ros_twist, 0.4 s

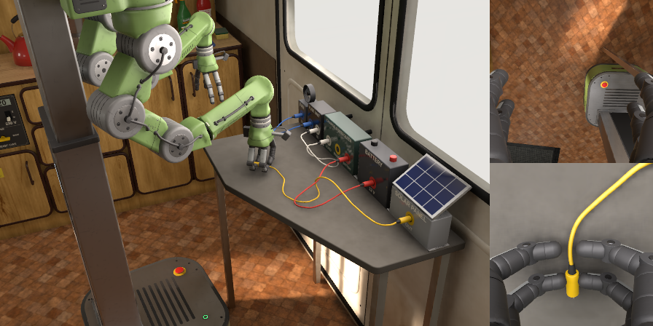R 390 -118 -3, 0 0 -100, -72 -70 0, 12, tips 18 -16 129, 18 12 129, -18 14 129, -18 -13 129. L 415 346 74, 0 0 -100, 0 -100 0, 126, tips 18 74 147, 18 -74 147, -18 -74 147, -18 74 147. Base. Camera -199 -1297 802, 35 78 -51, 90 -44 -6

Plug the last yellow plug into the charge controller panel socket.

right_twist: {linear: {x: 0.000, y: 0.000, z: 0.000}, angular: {x: 0.00, y: 0.00, z: 0.00}}
right_gripper: {position: 0.002}
right_thumb: {thumb_x: 0.000, thumb_y: 0.013, thumb_z: -0.001}
right_index: {index_x: 0.000, index_y: -0.017, index_z: 0.000}
right_middle: {middle_x: 0.000, middle_y: 0.004, middle_z: 0.001}
right_ring: {ring_x: 0.000, ring_y: -0.006, ring_z: 0.001}
left_twist: {linear: {x: 0.000, y: 0.000, z: 0.000}, angular: {x: 0.00, y: 0.00, z: 0.00}}
left_gripper: {position: 0.126}
left_thumb: {thumb_x: 0.000, thumb_y: 0.000, thumb_z: 0.000}
left_index: {index_x: 0.000, index_y: 0.000, index_z: 0.000}
left_middle: {middle_x: 0.000, middle_y: 0.000, middle_z: 0.000}
left_ring: {ring_x: 0.000, ring_y: 0.000, ring_z: 0.000}
cmd_vel: {linear: {x: 0.000, y: 0.000}, angular: {z: 0.000}}
